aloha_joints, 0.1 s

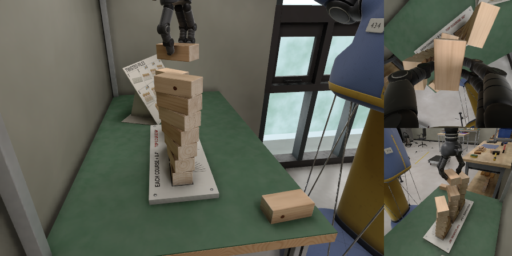R joints 130 34 -123 104 -74 30 -67, 756 -214 394, -2 0 -100, -75 -66 1, 55, tips 0 -39 176, 15 39 178, -15 39 178. Torso joints 645. Base. Camera 961 539 486, -29 -86 -43, -95 32 0
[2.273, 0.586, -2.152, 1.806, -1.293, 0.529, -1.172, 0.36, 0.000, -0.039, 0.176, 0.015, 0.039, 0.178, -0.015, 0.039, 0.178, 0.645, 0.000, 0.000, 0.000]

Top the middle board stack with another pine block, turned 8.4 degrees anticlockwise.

[2.262, 0.581, -2.158, 1.792, -1.290, 0.511, -1.169, 0.26, 0.000, -0.025, 0.173, 0.015, 0.027, 0.176, -0.015, 0.027, 0.176, 0.645, 0.000, 0.000, 0.000]
